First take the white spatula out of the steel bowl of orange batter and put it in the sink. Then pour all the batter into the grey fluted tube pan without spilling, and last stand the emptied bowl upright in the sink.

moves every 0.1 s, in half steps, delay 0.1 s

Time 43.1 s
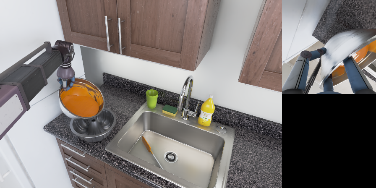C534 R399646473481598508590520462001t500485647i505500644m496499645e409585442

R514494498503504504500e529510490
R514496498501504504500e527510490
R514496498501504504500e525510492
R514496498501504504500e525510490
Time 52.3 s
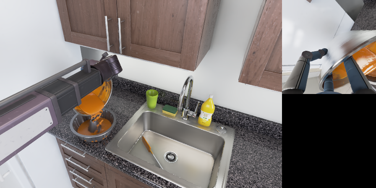C534 R432611460433542561531591473000t500488646i505502645m496501645e461586400

R523446476519506519500e522508460
R523444476519506519500e522510460
R523444474519506519500e519510461
R523446474519506517500e517508461
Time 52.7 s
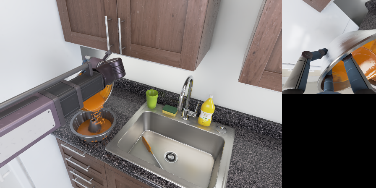C534 R435602456431527567520596482000t500488646i505502645m496501645e464586393

R521450475516506516500e515508463
R519456477514506514500e511508468
R515464482512504512500e508510475
R510474486e506510483
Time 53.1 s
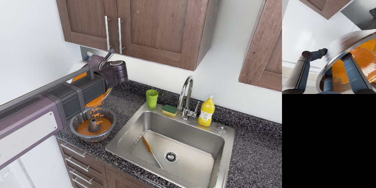C534 R438595453431516571512599489000t500488646i505502645m496501645e466585389

R505482491505502505500e504510489
R503488495e501508494
R502494498502502502500e501508496
R502496500502500502500e502510500
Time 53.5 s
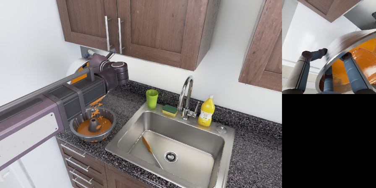C534 R439592451432511572508599492000t500488646i505502645m496501645e467585386

Re500508500
R500498500502500502500
hold
R500498498500500502500
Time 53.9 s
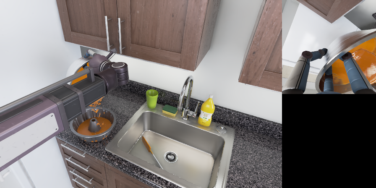C534 R440592451432510572507600493000t500488646i505502645m496501645e467586387

hold
R500498500
R500498500502500502500
hold
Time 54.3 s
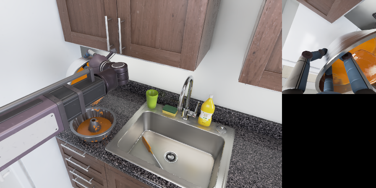C534 R440592451432510572507600493000t500488646i505502645m496501645e467586387

hold
hold
hold
hold
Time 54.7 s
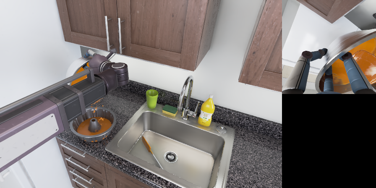C534 R440592451432509572506600494000t500488646i505502645m496501645e467586387

hold
hold
hold
hold
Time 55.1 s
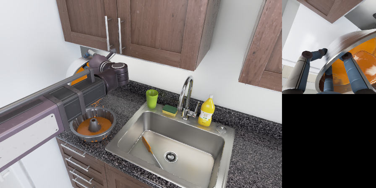C534 R440592451432509572506600494000t500488646i505502645m496501645e467586387

hold
hold
hold
hold
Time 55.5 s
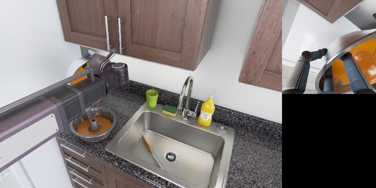C534 R440592451432509572506600494000t500488646i505502645m496501645e467586387

R502496498500500502500
R501494496
R505488491505502505500
R508480487507502507500
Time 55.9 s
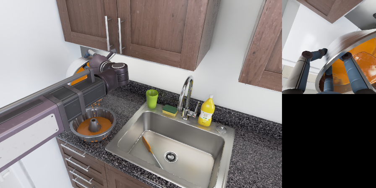C534 R440592451432509572506600494000t500488646i505502645m496501645e467586386

R515470480512504510500
R521460475514504512500
R526452470518504515500
R527446466521502517500
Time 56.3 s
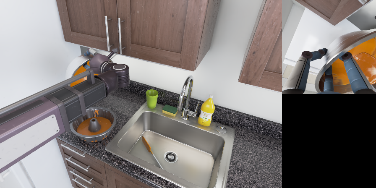C534 R442587448433501574501600499000t500488646i505502645m496501645e468586382

R531440463521502519500
R533438463523500521500
R533436463523500521500
R533434463523500521500
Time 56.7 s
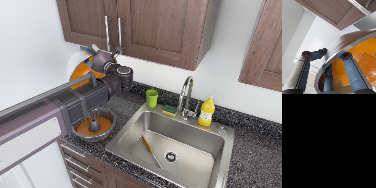C534 R446580444434489574493599508000t500488646i505502645m496501645e471586379

R533436463523500521500
R533436461523500521500
R533436461525500521500
R531438463523500521500
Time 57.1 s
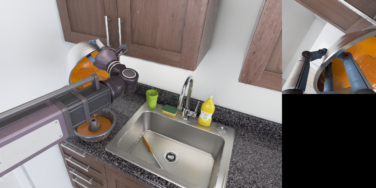C534 R451570438436473572482596520000t500488646i505502645m496501645e474586375

R529440465523500521500
R530444467521500519500
R526452472519500517500
R521460477516500514500
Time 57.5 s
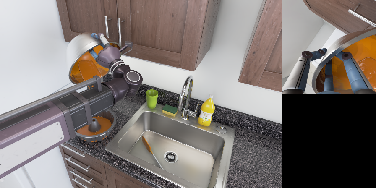C534 R457560432440457567471590532000t500488646i505502645m496501645e476586372

R514472484512500510500
R508480489
hold
hold
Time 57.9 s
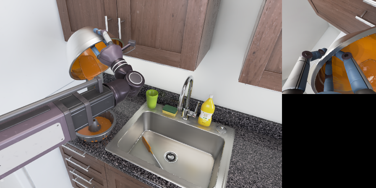C534 R459556429442451565467587537000t500487646i505502645m496501645e477586371

R500494500502500502500
hold
R500496500502500502500
R500496500
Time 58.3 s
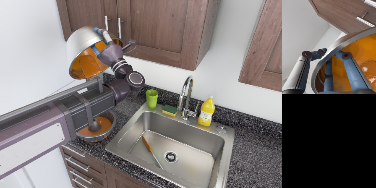C534 R459556429442450565467587537000t500487646i505502645m496501645e477586371

hold
hold
hold
hold
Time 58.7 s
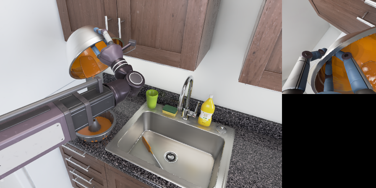C534 R459556429442450565467586537000t500487646i505502645m496501645e477586371

hold
hold
hold
hold
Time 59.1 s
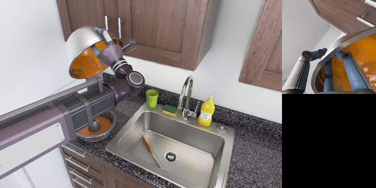C534 R459556429442450565466586537000t500487646i505502645m496501645e477586372

hold
hold
hold
hold
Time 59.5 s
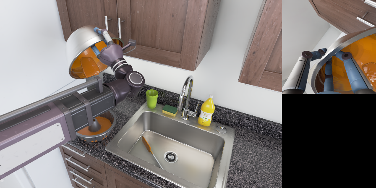C534 R459556429442450565466586537000t500487646i505502645m496501645e477586372

hold
hold
hold
hold
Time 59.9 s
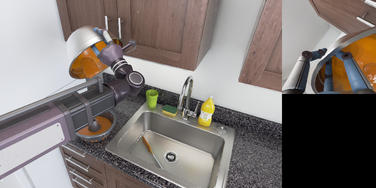C534 R459556429442450565466586537000t500487646i505502645m496501645e477586372

hold
hold
hold
hold
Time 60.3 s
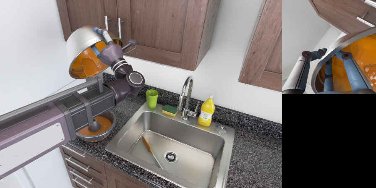C534 R459556429442450565466586537000t500487646i505502645m496501645e477586372

hold
hold
hold
hold
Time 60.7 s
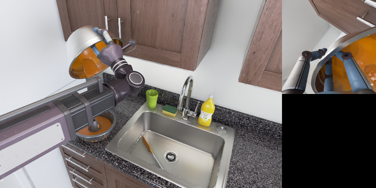C534 R459556429442450565466586537000t500487646i505502645m496501645e477586372

hold
hold
hold
hold
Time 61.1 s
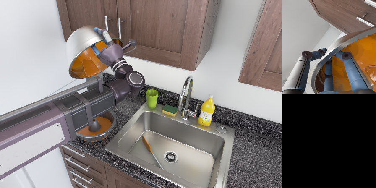C534 R459556429442450565466586537000t500487646i505502645m496501645e477586372

hold
hold
hold
hold
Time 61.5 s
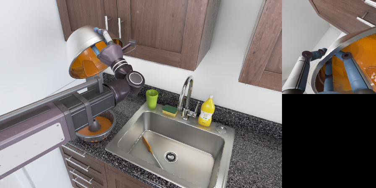C534 R459556429442450565466586537000t500487646i505502645m496501645e477586372

hold
hold
hold
hold
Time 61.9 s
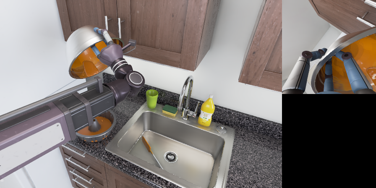C534 R459556429442450565466586537000t500487646i505502645m496501645e477586372

hold
hold
hold
hold
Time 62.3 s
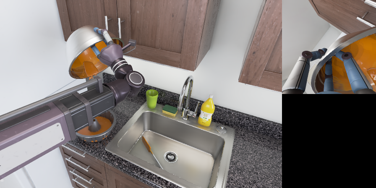C534 R459556429442450565466586537000t500487646i505502645m496501645e477586372

hold
hold
hold
hold
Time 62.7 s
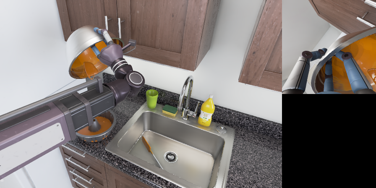C534 R459556429442450565466586537000t500487646i505502645m496501645e477586372

hold
hold
hold
hold
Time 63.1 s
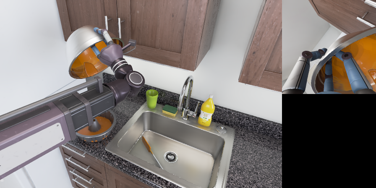C534 R459556429442450565466586537000t500487646i505502645m496501645e477586372

hold
hold
hold
hold
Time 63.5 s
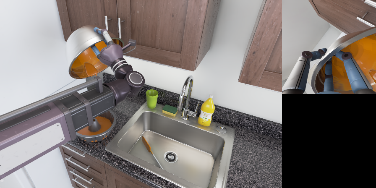C534 R459556429442450565466586537000t500487646i505502645m496501645e477586372

hold
hold
hold
hold
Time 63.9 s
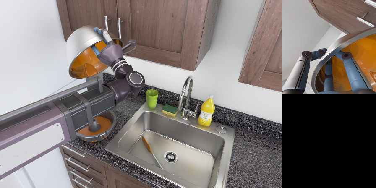C534 R459556429442450565466586537000t500487646i505502645m496501645e477586372

hold
hold
hold
hold
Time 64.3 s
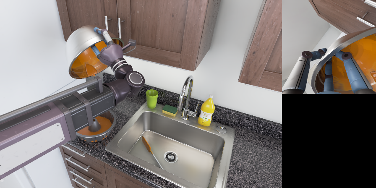C534 R459555429442450565466586537000t500487646i505502645m496501645e477586372

hold
hold
hold
hold
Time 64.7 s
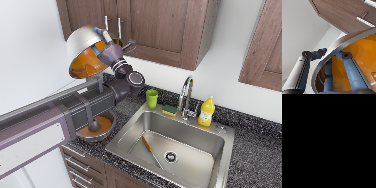C534 R459555429443450565466586537000t500487646i505502645m496501645e477586372

hold
hold
hold
hold
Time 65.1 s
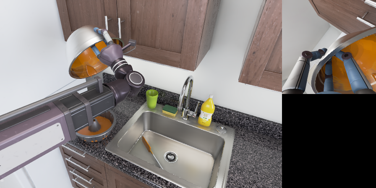C534 R459555429443450565466586537000t500487646i505502645m496501645e477586372

hold
hold
hold
hold
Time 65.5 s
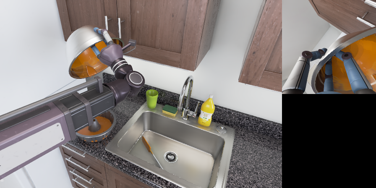C534 R459555429443450565466586537000t500487646i505502645m496501645e477586372

hold
hold
hold
hold
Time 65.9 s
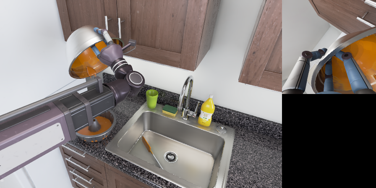C534 R459555429443450565466586537000t500487646i505502645m496501645e477586372

hold
hold
hold
hold
